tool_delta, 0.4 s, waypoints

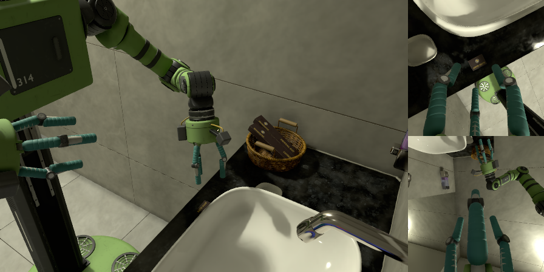R -188 296 414, 72 29 63, -67 52 53, 66. L 18 558 644, 10 92 -37, -54 -26 -80, 66. Camera 672, 1 56 83, 100 -2 0

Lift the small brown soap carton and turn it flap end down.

R500500500500500500500 L489512542497490497500
